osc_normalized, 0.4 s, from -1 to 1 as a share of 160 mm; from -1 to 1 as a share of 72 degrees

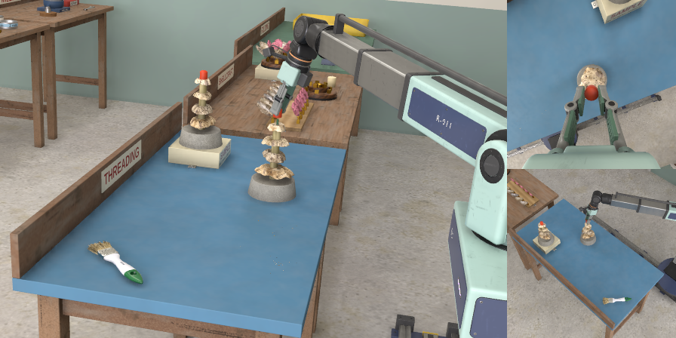R 577 -682 248, 31 -13 -94, -35 -94 1, 22. Base. Camera 300 1162 730, 17 -93 -33, -98 -20 7

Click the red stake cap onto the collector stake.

[-0.012, 0.000, -0.062, 0.000, 0.000, 0.000, 0.99, 0.000, 0.000, 0.000]
